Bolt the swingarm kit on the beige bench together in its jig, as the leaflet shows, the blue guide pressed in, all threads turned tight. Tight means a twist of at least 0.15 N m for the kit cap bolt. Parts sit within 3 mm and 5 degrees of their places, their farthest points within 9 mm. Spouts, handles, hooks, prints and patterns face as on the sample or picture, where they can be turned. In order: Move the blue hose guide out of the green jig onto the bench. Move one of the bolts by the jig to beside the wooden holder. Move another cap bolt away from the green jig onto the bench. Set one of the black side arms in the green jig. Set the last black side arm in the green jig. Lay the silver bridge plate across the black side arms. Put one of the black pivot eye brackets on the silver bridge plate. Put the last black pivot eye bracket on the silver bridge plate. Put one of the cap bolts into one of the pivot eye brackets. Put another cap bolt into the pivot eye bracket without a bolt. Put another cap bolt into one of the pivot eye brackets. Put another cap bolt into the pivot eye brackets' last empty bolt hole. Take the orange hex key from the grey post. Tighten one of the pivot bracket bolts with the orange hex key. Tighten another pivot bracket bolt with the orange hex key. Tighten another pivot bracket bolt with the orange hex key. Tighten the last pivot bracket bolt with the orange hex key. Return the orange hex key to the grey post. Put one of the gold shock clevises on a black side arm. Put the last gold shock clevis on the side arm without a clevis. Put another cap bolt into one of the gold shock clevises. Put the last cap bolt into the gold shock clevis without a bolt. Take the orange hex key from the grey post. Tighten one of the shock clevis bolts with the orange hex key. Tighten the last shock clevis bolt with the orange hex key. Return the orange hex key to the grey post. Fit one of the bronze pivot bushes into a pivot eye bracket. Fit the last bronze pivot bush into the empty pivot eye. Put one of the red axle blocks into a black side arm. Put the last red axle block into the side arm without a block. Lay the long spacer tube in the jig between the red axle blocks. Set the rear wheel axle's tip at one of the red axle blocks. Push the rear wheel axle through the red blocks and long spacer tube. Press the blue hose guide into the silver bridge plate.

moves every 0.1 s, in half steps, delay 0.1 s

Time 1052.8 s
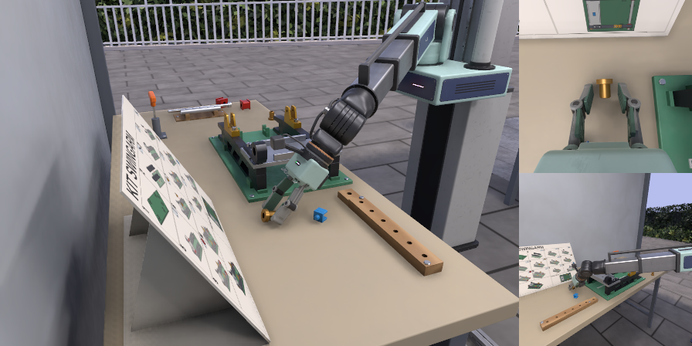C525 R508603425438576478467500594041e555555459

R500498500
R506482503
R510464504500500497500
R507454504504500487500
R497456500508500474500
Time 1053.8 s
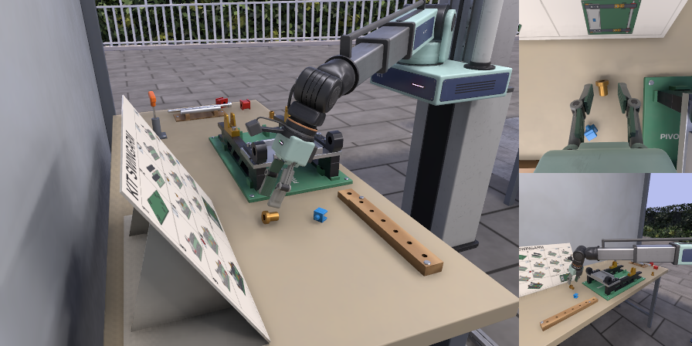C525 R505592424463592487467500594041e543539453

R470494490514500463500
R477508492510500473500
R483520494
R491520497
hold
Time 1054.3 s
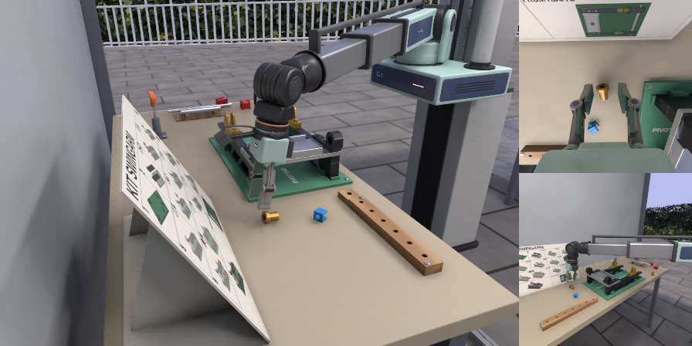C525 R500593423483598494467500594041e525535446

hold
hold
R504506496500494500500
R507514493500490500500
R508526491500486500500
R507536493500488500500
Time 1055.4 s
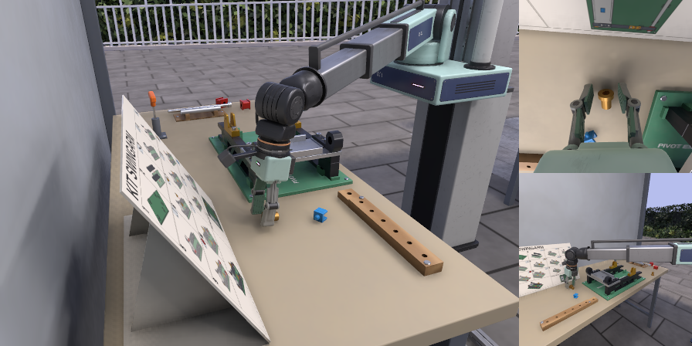C525 R501602421484598493459500591041e525543445

hold
R500500500500500500460
hold
hold
hold
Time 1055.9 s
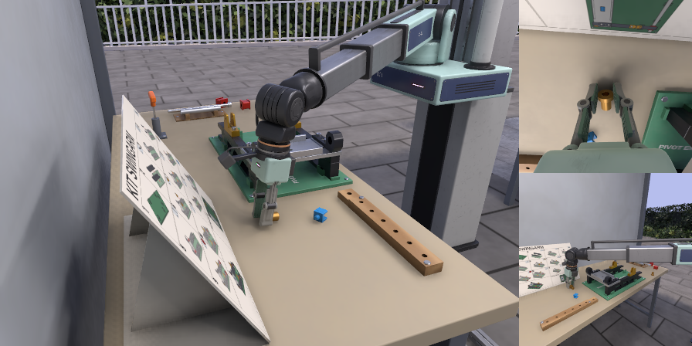C525 R501602421484598493459500591025e525544445

R500496500
R500482500
R499464504
R483444520501502496500
R466432540503504491500
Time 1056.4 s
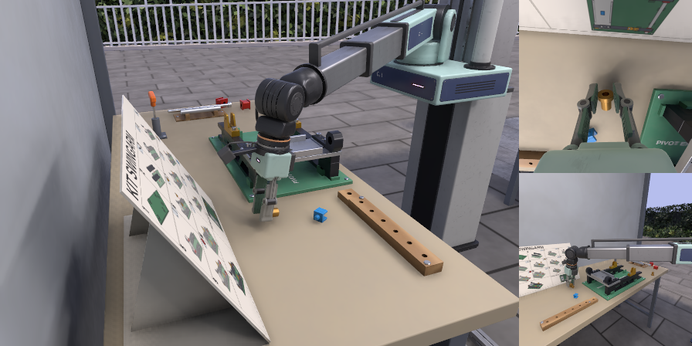C525 R501598421484598493459500591025e525541445

R448428561506508486500
R438434577507510484500
R437442587508510483500
R439448594508510483500
R456456591506508486500
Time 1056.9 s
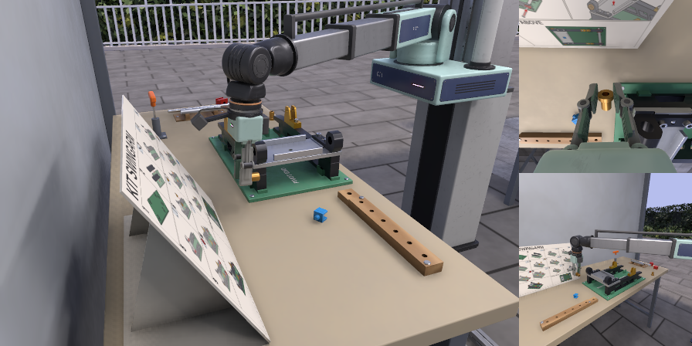C525 R490584436494600497465500594025e512528455

R474464581504506490500
R499480558
R513490535
R517496514501500499500
hold
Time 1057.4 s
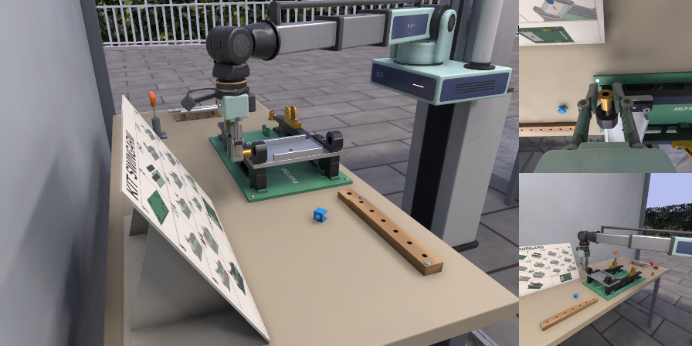C525 R487579450500600500468500595025e505522467

hold
hold
R501500501
R504500501
R509500503
R513498504
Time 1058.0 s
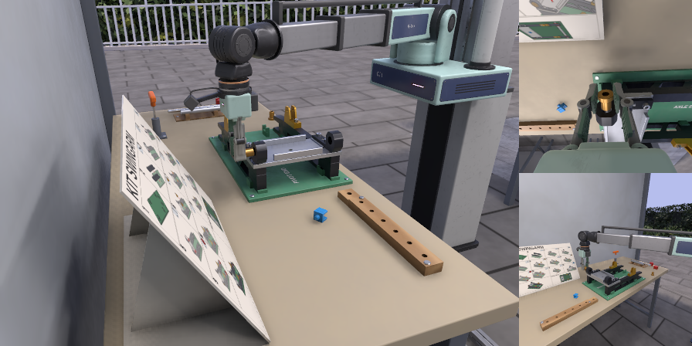C525 R488579450500600500468500595025e506522468

R514498506
R516498507
R518500507
R521500507
R521500507
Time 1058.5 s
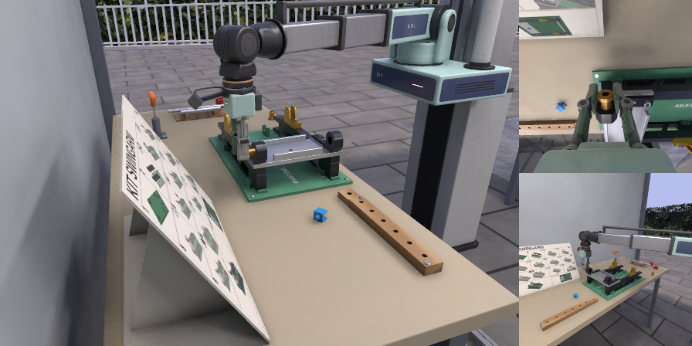C525 R490578451499600500468500595025e508522469

hold
hold
R516500507501500496511
hold
hold
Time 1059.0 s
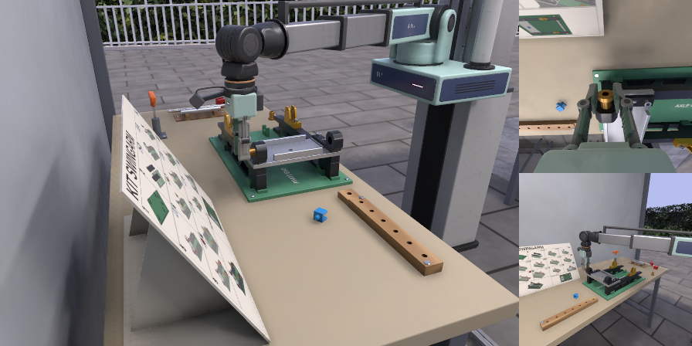C525 R490578451498600499468500595025e509522469

hold
hold
hold
R499500499
R487502496
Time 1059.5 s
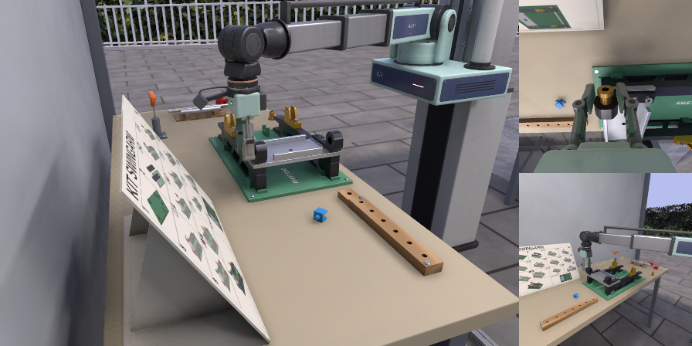C525 R493578452500600500468500595036e510522469

R476504490
R469504489
R472504489
R482502493
hold
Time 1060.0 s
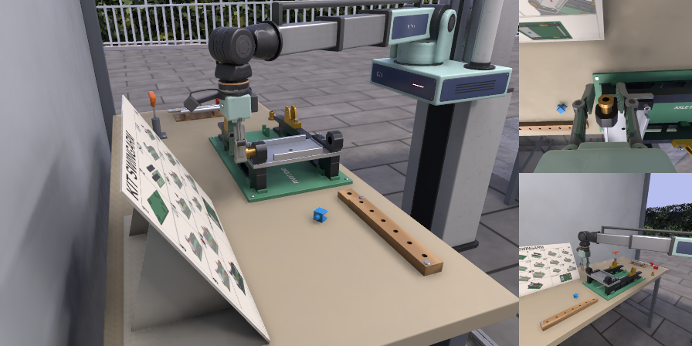C525 R487579450500600500468500595036e506523468

hold
hold
R500500500500500500464
hold
hold
hold
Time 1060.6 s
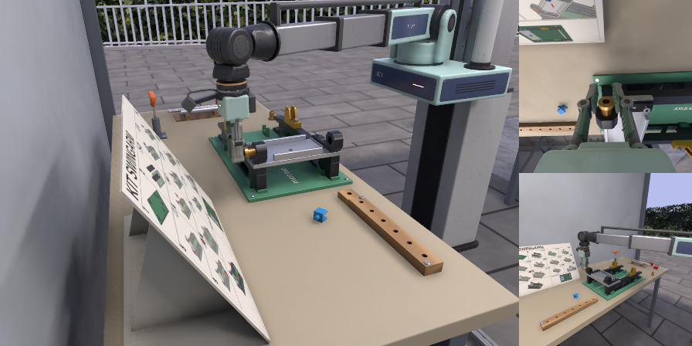C525 R487579450500600500468500595014e505523467

hold
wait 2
R509500503
R517500506
R526500508
R527500510
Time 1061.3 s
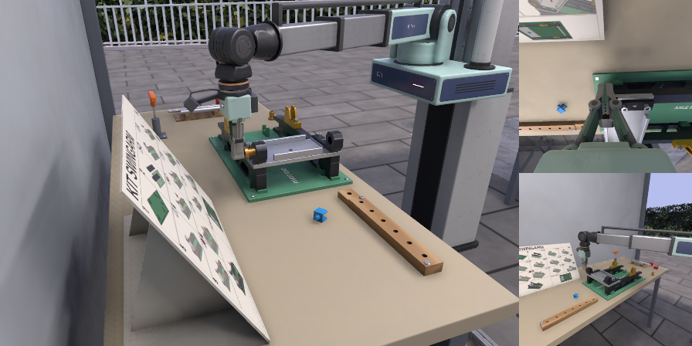C525 R489579450500600500468500595000e506523468

R531500511
R540500514
R545502517
R545502517
R538502515
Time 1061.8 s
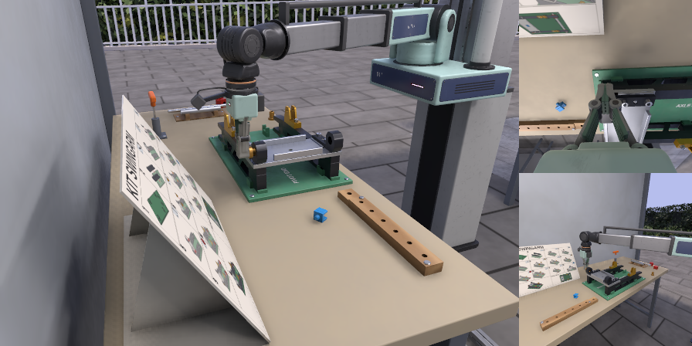C525 R492579452498600499468500595000e510522470

hold
hold
R509496503503500494527
R487490496
R455480483
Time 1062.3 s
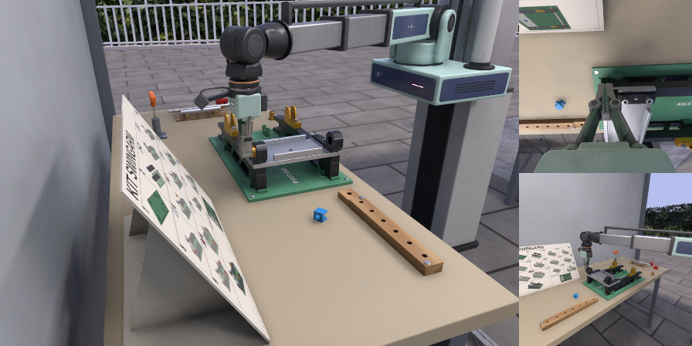C525 R493579452499600500468500595000e512522470

R423470481499498499500
R424464509494490500500
R448458550489480500500
R481462596484472502500
R501472619482468504500
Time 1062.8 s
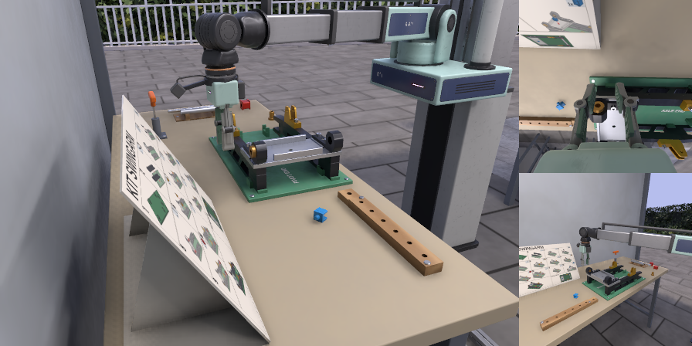C525 R481573453500600497464503593033e500517471

R515482630482466504500
R521486633480466506500
R522490631482466507500
R522492631482466507500
R524492630482466507500
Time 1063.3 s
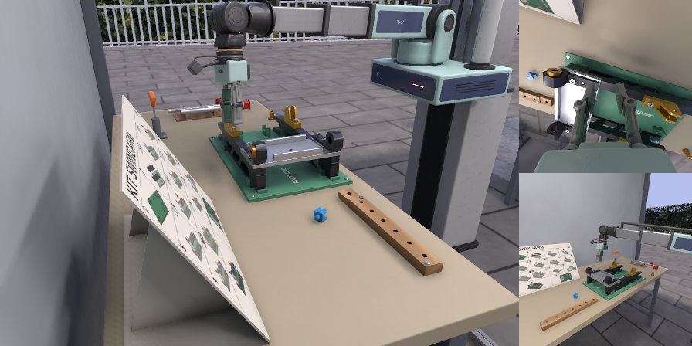C525 R484568483499598482439514578033e504514504

R525494631483466509500
R525494631482468510500
R527496633483468511500
R527498633483470511500
R528498631483470511500
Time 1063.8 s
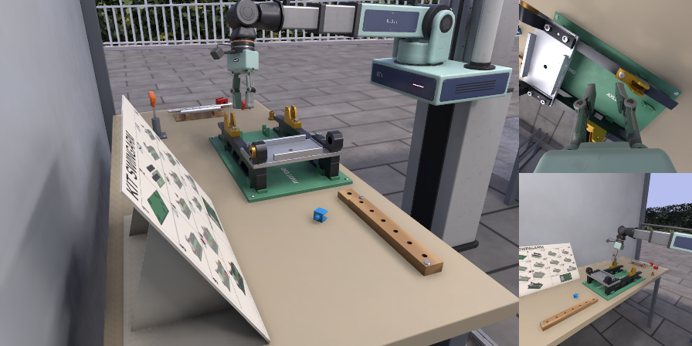C525 R490567511498595468421518558033e513514537

R527500630483470511500
R527500630485470513500
R528502631485472513500
R528504631485474516500
R528506631485474516500
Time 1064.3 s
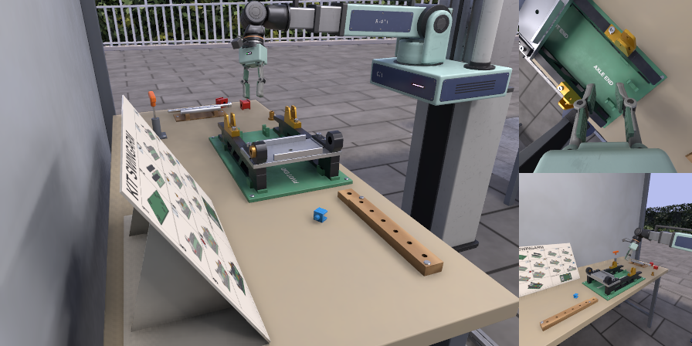C525 R495566537498590457410517539033e521517567

R528506631485474516500
R528508631486476514500
R528508631486476514500
R528512631489478514500
R529514630489480514500
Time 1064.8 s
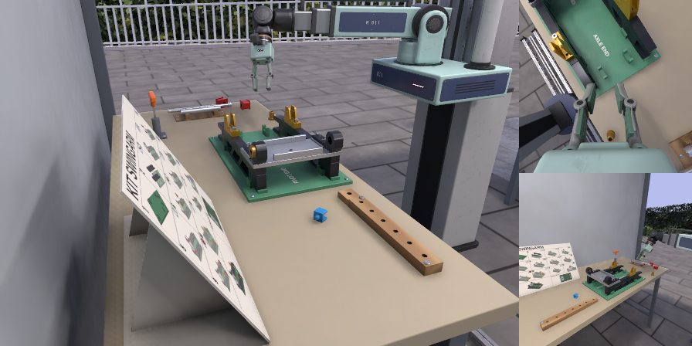C525 R502568566497584446402509520033e529521596

R529520630490482513500
R529526627492484511500
R528540620494488509500
R525558606
R515578571
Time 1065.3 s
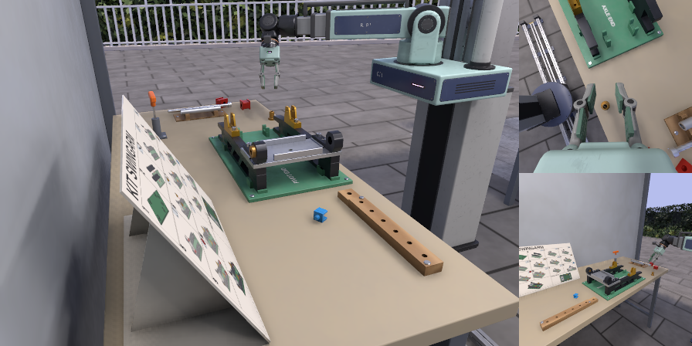C525 R509574596496579438400500506033e535527622

R506590534
R500580508
R500558500
R500532500
R500514500500500500500
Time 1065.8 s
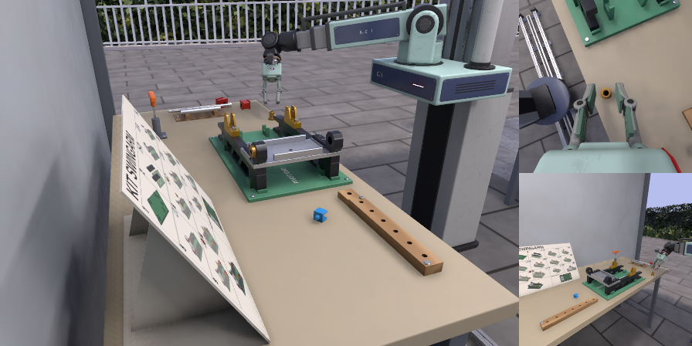C525 R511590602497579438400500506033e536540630

hold
hold
hold
R500514500
R500530500
R500542500
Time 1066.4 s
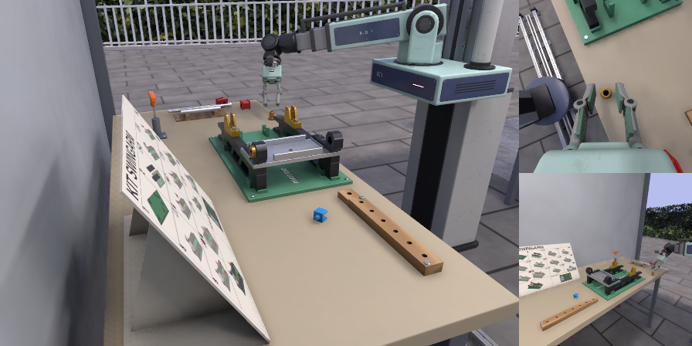C525 R511591602497579438400500506033e536542630

R500544500
R501538501
R501530501
R500518500
R500508500
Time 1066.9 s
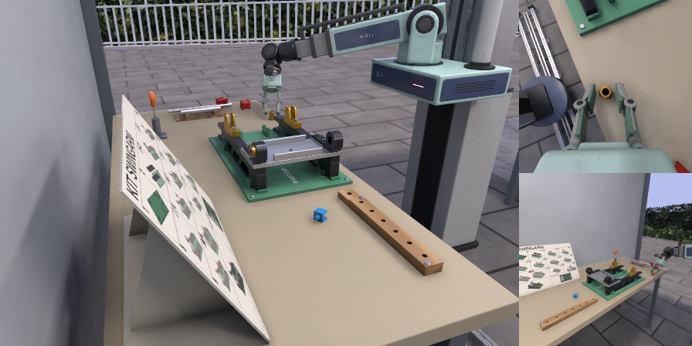C525 R511599603497579438400500506033e536549630

hold
hold
R500500500500500500467
hold
hold
hold
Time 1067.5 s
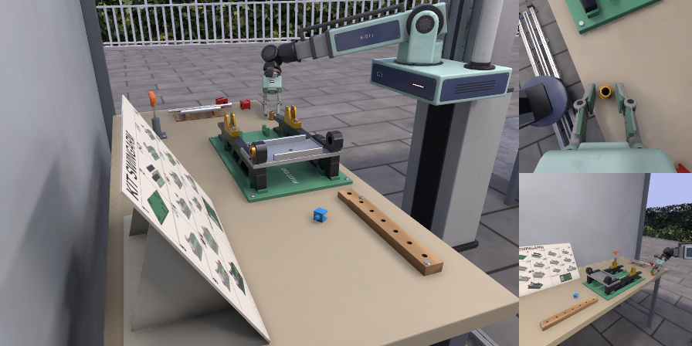C525 R511601603497579438400500506033e536550630

hold
hold
R500496500
R500480500503500500500
R499464499506500500500
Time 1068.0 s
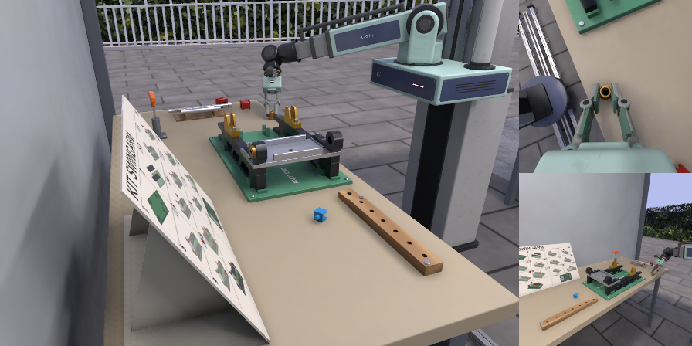C525 R511600603497579438400500506018e536550630

R494460494516502498500
R490466490527502496500
R486478486537502494500
R486486483542502494500
R484492482544502493500
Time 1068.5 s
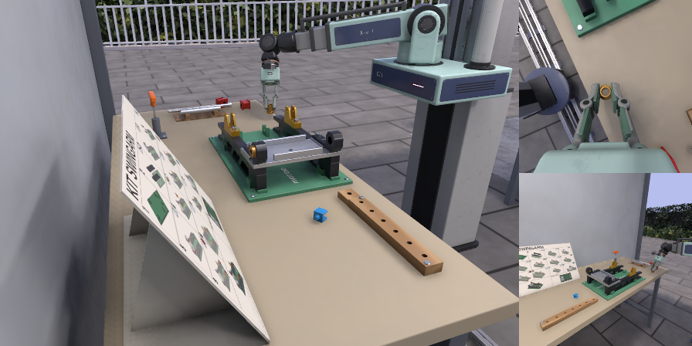C525 R509593601499588453400502507018e534541623

R483494483545502494500
R483494483545502494500
R483496483545504494500
R484498482545504494500
R483498483545504494500
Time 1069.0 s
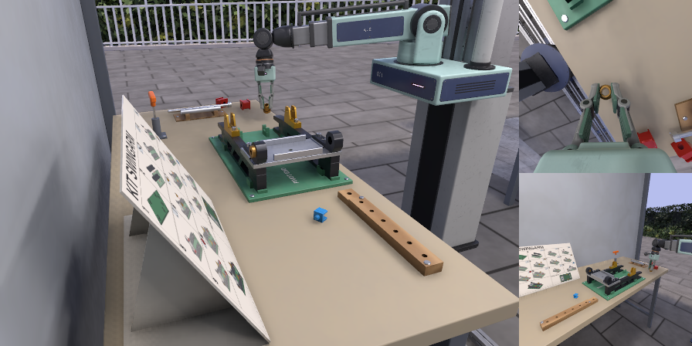C525 R505592597503599485401504510018e529534606

R483498483545502494500
R483498483544502495500
R483500483544502495500
R483502483544502495500
R481502482547502495500
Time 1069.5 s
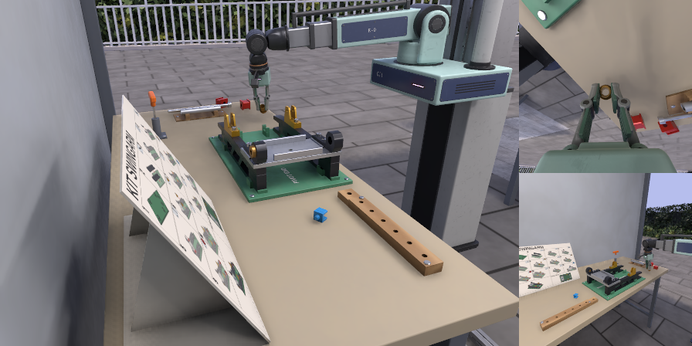C525 R502592594507598518401505513018e523534587

R483504480547504495500
R481504479545504497500
R481506479545502497500
R480506480545502497500
R480508478545502497500
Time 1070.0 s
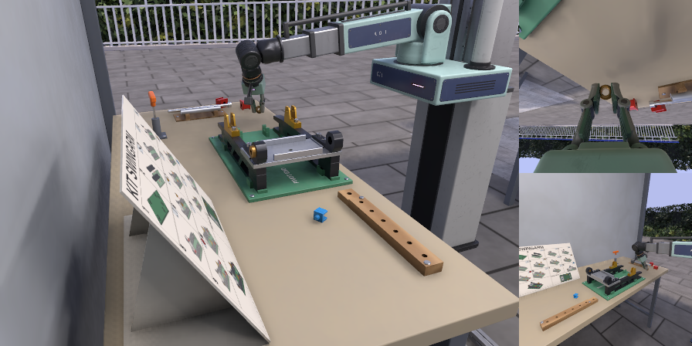C525 R498593589511586550401503517018e516540568

R477512475544502495500
R477518472540502497500
R479530476530502498500
R483538480517500500500
R491540489507500499500
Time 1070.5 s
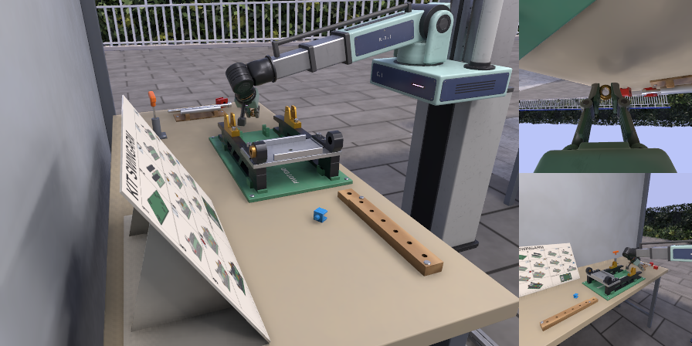C525 R493597584514567573402500519018e509552552

R496536493
R499524499
hold
hold
hold
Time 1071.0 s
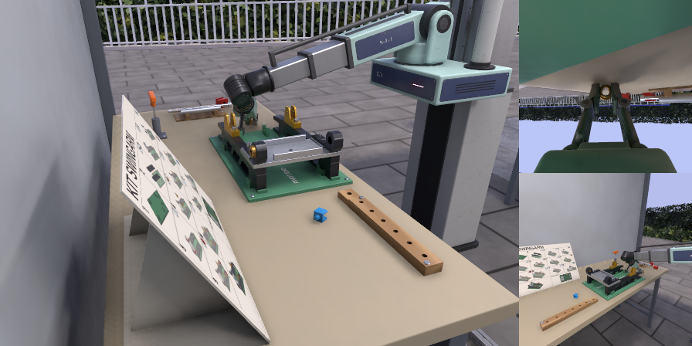C525 R492603583514566574402500519018e507559549

R501500501500500500523
hold
hold
hold
hold
hold
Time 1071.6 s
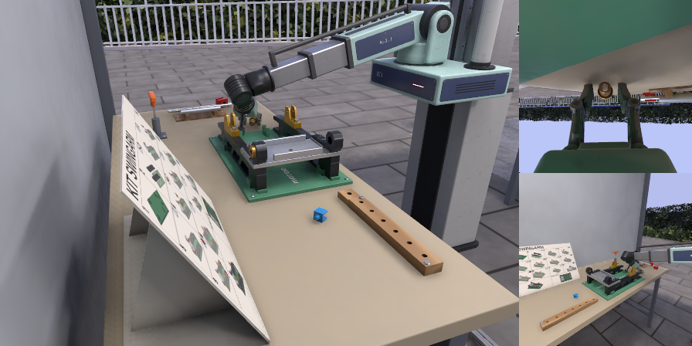C525 R492603583514566574402500519041e507559549

R500496497
R498482490
R497466486497500500500
R497458489486500503500
R500460500473500504500
R503468511462500507500
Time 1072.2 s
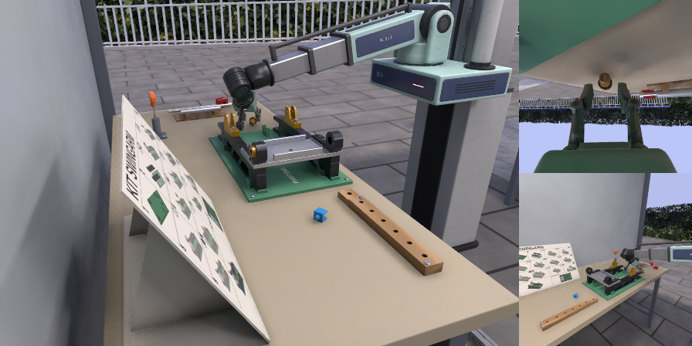C525 R492597581514569571402500519041e507555549

R503476517458500509500
R503482520455500509500
R504484521455500509500
R504486524452500509500
R504488524453500507500
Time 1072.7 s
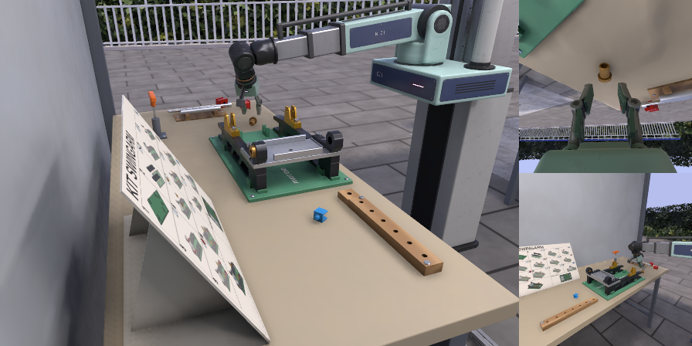C525 R492593585509589545402500519041e511540563

R504492527456500507500
R504498524462500507500
R504508521475500506500
R503518514
R501518507
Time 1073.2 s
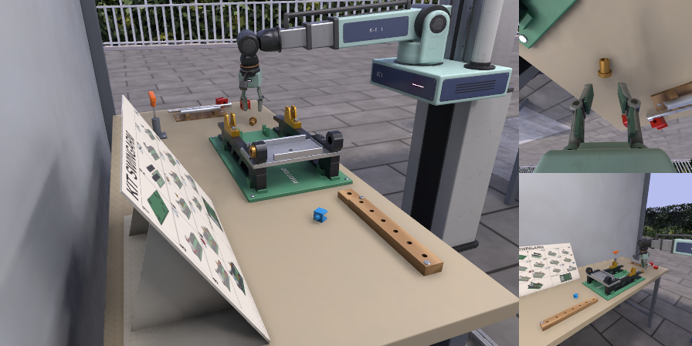C525 R493592590503598518402500519041e516534582

R500512503
R500504503500500500500
hold
R500500500
R501502499
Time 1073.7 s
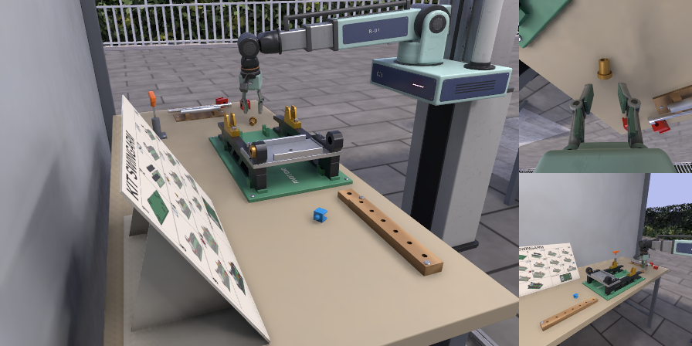C525 R493594591503598518402500519041e516536584

R500512497
R500524497500502500500
R500532497
R500534500
R500530500
